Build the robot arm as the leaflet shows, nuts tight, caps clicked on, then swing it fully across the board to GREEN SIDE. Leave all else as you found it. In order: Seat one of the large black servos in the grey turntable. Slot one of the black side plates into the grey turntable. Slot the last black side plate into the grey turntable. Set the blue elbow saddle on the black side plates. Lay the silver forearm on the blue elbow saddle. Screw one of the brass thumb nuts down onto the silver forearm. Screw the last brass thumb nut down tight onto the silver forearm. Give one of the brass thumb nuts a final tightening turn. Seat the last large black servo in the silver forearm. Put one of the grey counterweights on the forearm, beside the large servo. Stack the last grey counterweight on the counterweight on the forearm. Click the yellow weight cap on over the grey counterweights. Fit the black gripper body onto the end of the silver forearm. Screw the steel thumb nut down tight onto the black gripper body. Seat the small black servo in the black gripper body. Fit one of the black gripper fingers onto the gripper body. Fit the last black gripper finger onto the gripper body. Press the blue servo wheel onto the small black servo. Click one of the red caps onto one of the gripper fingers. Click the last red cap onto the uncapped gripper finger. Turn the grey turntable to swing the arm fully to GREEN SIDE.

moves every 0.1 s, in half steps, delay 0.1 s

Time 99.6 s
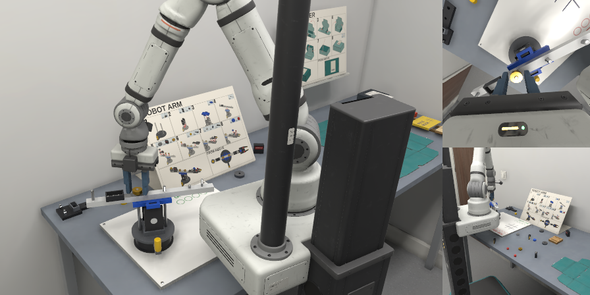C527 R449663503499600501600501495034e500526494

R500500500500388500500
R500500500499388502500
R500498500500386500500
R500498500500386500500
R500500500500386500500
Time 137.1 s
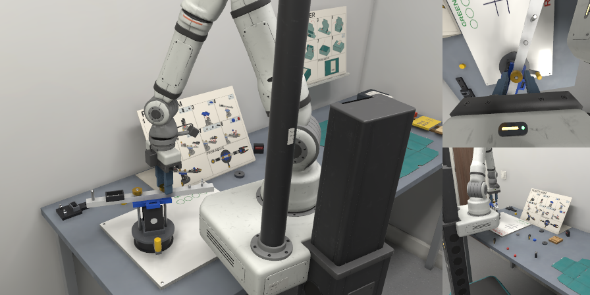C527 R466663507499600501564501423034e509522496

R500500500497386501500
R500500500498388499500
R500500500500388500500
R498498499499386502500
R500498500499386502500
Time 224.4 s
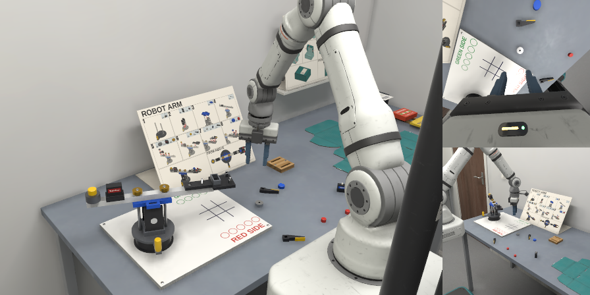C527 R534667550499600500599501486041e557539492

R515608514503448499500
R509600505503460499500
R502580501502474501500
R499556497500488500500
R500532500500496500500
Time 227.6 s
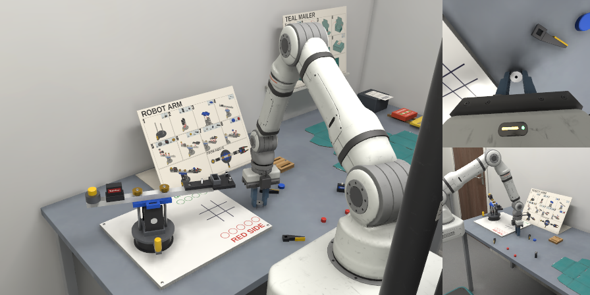C527 R538706554500600501596500530025e552564513

R500448500500490500500
R498418499500478500500
R496396495500468500500
R487384490500458500500
R477384479500450500500
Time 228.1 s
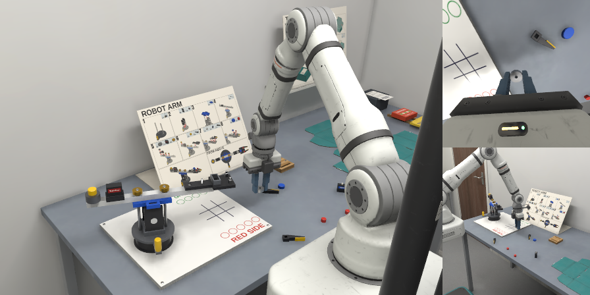C527 R538689554500600501590500543025e554552505

R465388469500444500500
R451396457500440500500
R440408448500436500500
R431422440498436499500
R424434433498436499500
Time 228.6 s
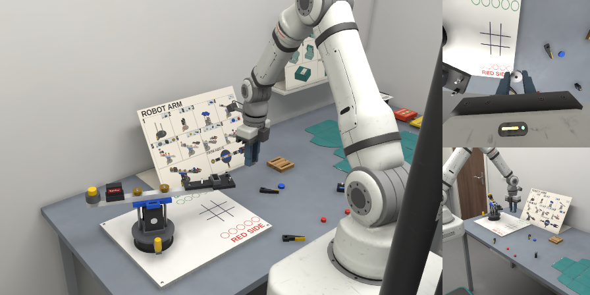C527 R527660545499600502556499583025e555534485

R417444429500436500500
R414452425500438500500
R413458424499442502500
R413462424499448502500
R424490433499456502500
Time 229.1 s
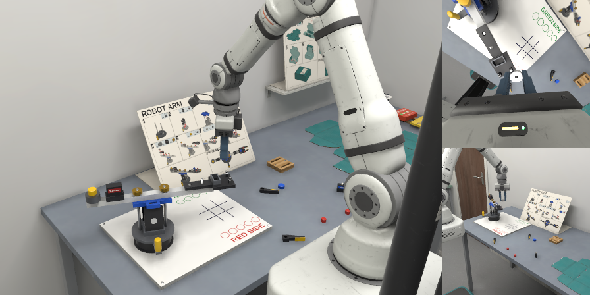C527 R505646526499600502502498600025e550527469

R444534450500464500500
R467560473500476500500
R487556490499488502500
R498534496499496502500
hold
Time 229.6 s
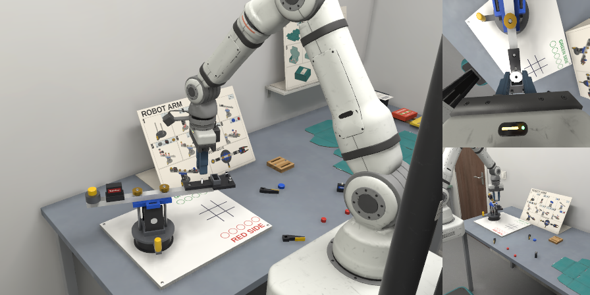C527 R492653515499600501474498597025e542529467

R500502500
hold
hold
hold
R502506501
R502510501503500499500
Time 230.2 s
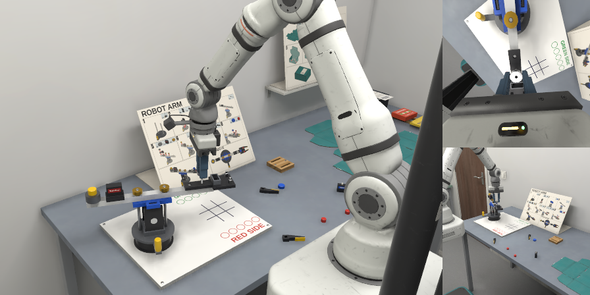C527 R492654515498600501474498596025e541530468

R500514500
R500514500
R500518500
R500518500500508500500
R500512500500548500500
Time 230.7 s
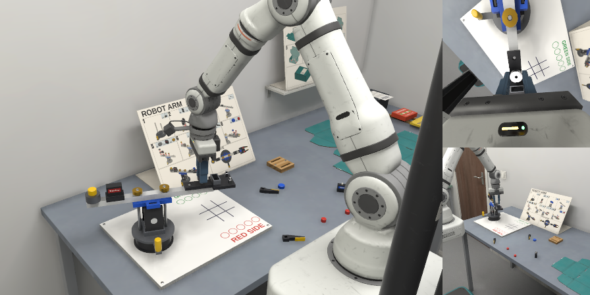C527 R492659515499600502474497597025e539532470

R501504498498592499500
R501504498498614499500
R501504498500620500500
R501504498500620500500
R501504498497620501500
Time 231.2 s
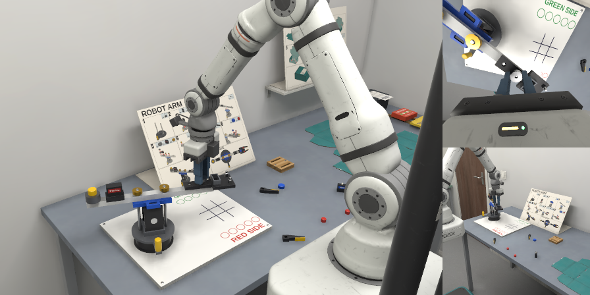C527 R492659515500600502558498581024e538532470

R500504500497620501500
R502504501498620499500
R500504500500620500500
R500504500500620500500
R500504500498620499500
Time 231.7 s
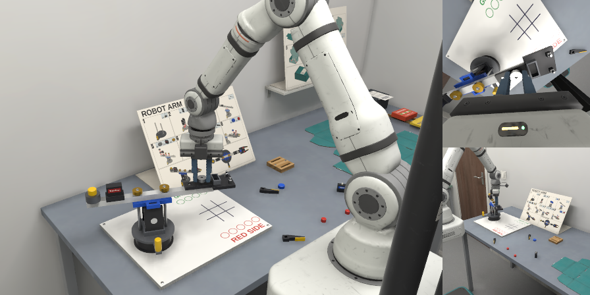C527 R492659515500600501599500486024e538533471

R500504500499620502500
R500504500500622500500
R500504500498622499500
R500504500499620502500
R500504500499620502500
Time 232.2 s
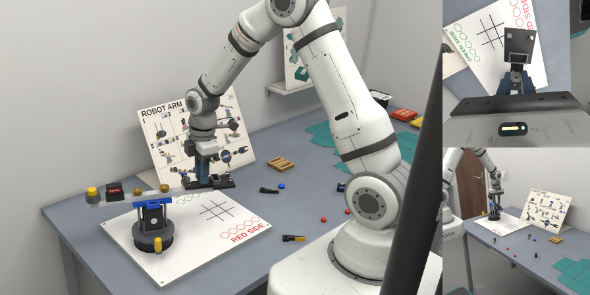C527 R492659515499600500533500405024e538533471

R500504500498620499500
R500504500498612499500
R500504500499572502500
R500504500500528500500
hold
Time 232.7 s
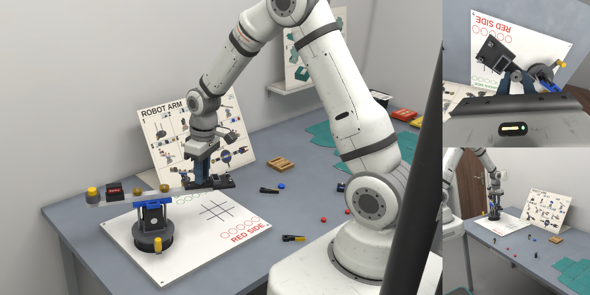C527 R492659515498600501450500414024e538532471

hold
R500502500498500499510
R500500500500492500507
R500494500500454500500
R500488500500412500500
R500484500501392498500
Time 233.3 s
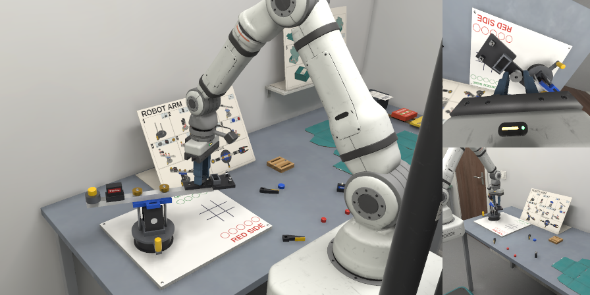C527 R492659515499600500461500408031e539532471

R502486501503388499500
R500490500500386500500
R500496500500386500500
R500500500500386500500
R501500498500388500500
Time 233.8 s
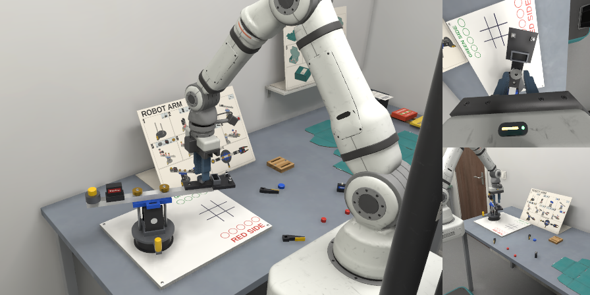C527 R492656515500600501559501419031e540531469

R500498500500388500500
R500498500500386500500
R500500500500386500500
R500500500500388500500
R500500500500388500500
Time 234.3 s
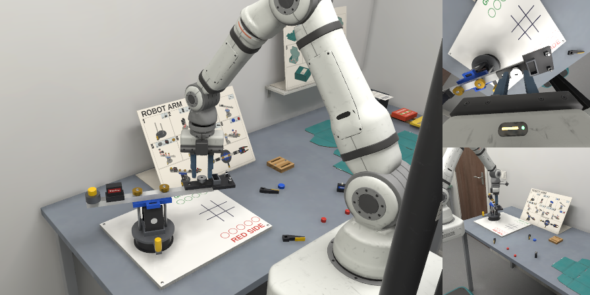C527 R492656515500600501600500510031e540531469

R500500500502386501500
R500500500502386501500
R500500500501388498500
R500500500501388498500
R500500500500386500500
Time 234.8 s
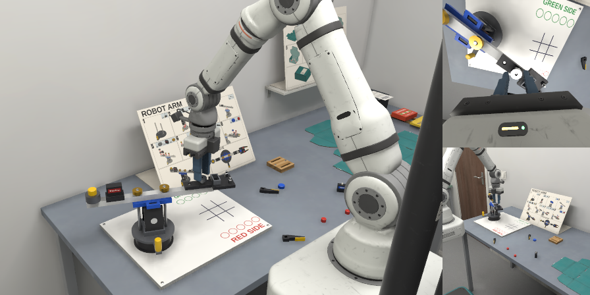C527 R492656515499600501542499591031e540531469

R503498499500386500500
R502498501500388500500
R500500500502388501500
R500500500502386501500
R501500498500386500500
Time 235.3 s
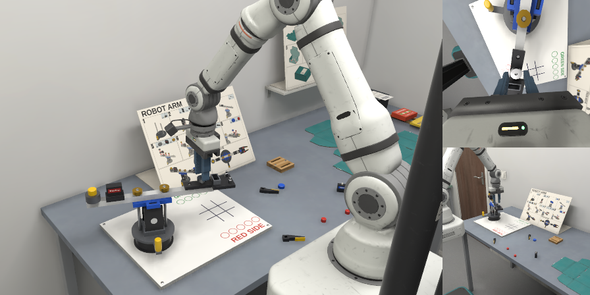C527 R492656515499600501443498582031e540531469

R500500500501386498500
R500506500503388499500
R500512500502388501500
R501516498500386500500
R500514500500394500500
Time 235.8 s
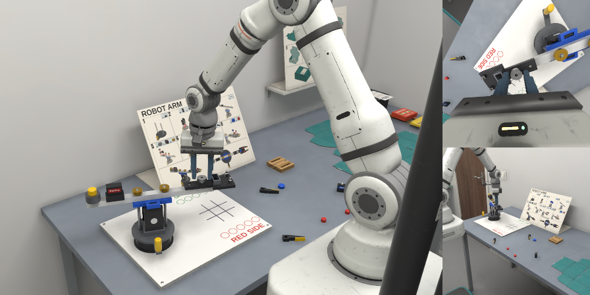C527 R492658515499600501400499493031e539532470

R500508500500434500500
R500502500500476500500
R500500500500496500500
hold
R500500500500500500469
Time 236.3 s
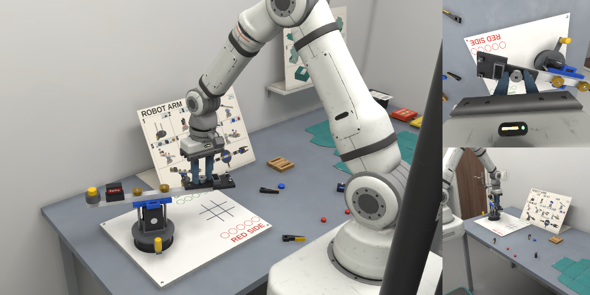C527 R492660515499600501417499445031e538533471

hold
hold
hold
R500500500500508500500
R500500500500546500500
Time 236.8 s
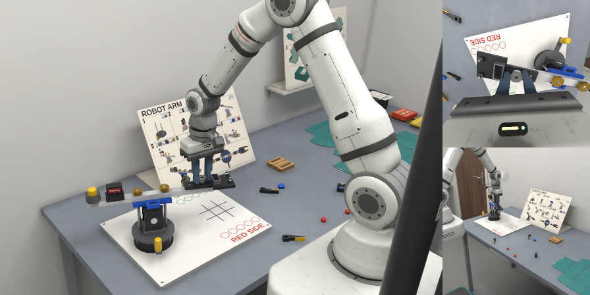C527 R492660515499600501416499445026e538533471

R500500500500588500500
R500500500500608500500
R500500500500612500500
R500500500500614500500
R500500500500614500500
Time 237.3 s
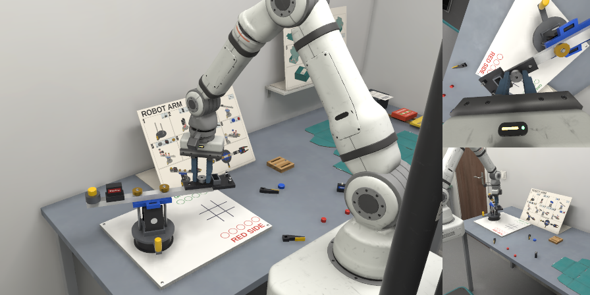C527 R492660515499600501403498526026e538533471

R500500500500614500500
R500500500498614499500
R500500500497614501500
R501500498499612502500
R501500498500612500500
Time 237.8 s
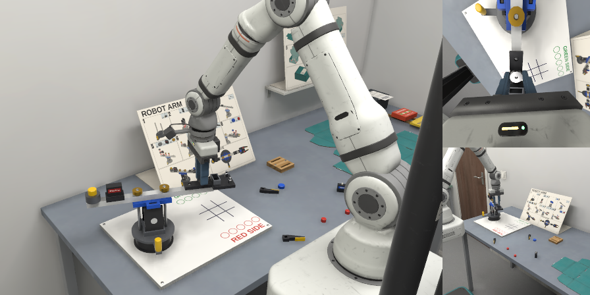C527 R492660515499600501474498596026e538533471

R500500500498614499500
R502500501498614499500
R502500501500614500500
R500500500500614500500
R500500500499612502500
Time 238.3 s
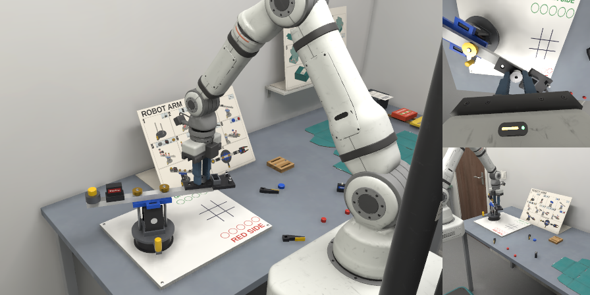C527 R492660515500600501570499571026e538533471

R500500500500612500500
R500500500500614500500
R500500500499614502500
R500500500500614500500
R500500500500614500500
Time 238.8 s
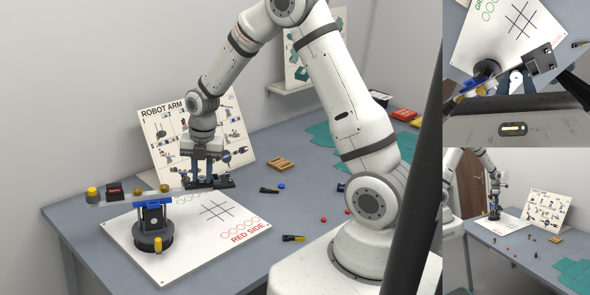C527 R492660515500600501597501476026e538533471

R500500500500612500500
R500500500500612500500
R500500500499614502500
R500500500499614502500
R500500500500614500500
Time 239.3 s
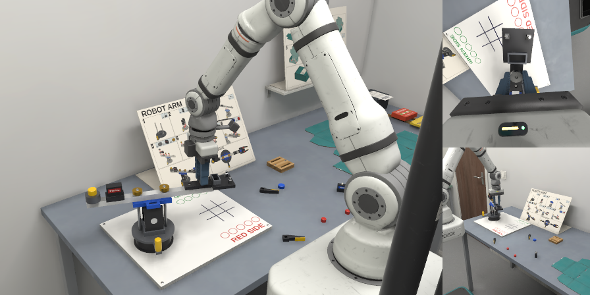C527 R492660515499600501528501404026e538533471

R500500500498612499500
R500500500498606499500
R500500500500568500500
hold
hold
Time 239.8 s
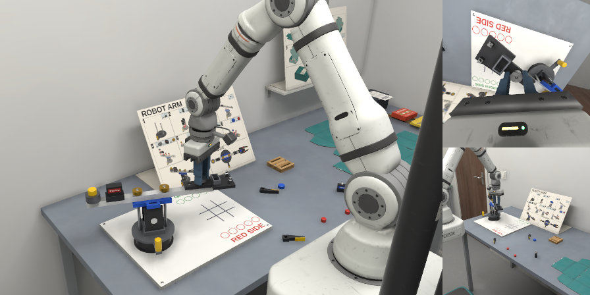C527 R492660515499600501449500414026e538533471

R501500498500500500500
R501500498500500500510
R500500500500500500506
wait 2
R500498500500492500500
R500494500500454500500
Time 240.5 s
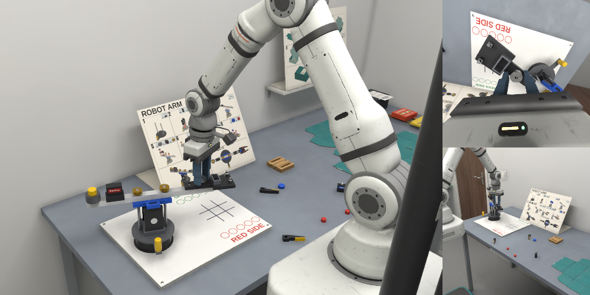C527 R492660515499600501449500414032e538533471

R500488500500412500500
R502484501500392500500
R502484501500388500500
R500490500500386500500
R500496500500386500500
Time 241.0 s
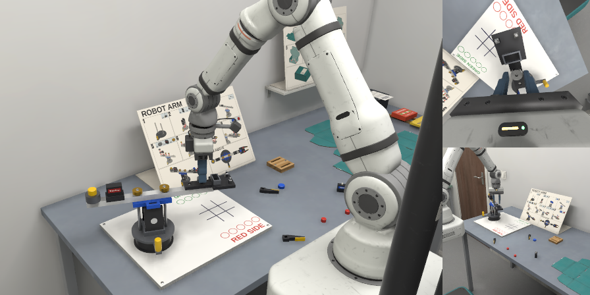C527 R492657515499600500520501402032e539532470

R500500500500386500500
R500500500500388500500
R500500500500388500500
R500500500500386500500
R500500500500386500500
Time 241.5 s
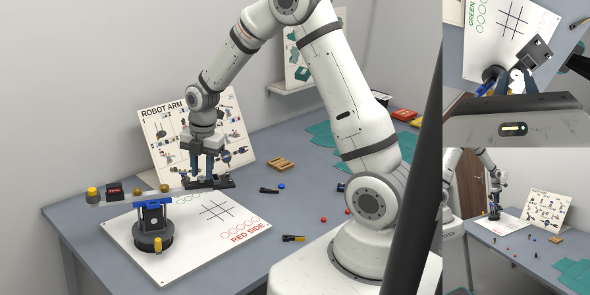C527 R492657515500600501595500468032e539531470

R500500500502388501500
R500500500502388501500
R500498500500386500500
R500498500501386498500
R500500500501388498500
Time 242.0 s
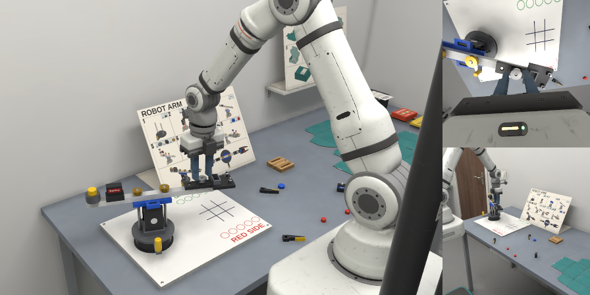C527 R492657515499600501575500566032e539531470

R500500500500388500500
R500500500500386500500
R500500500500386500500
R501500498500386500500
R500500500502388501500
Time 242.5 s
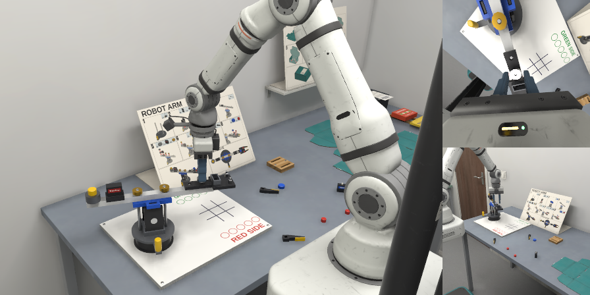C527 R492657515499600501481499598032e539531470

R500500500502388501500
R500498500500386500500
R500500500501386498500
R502506501502388501500
R501512498500388500500
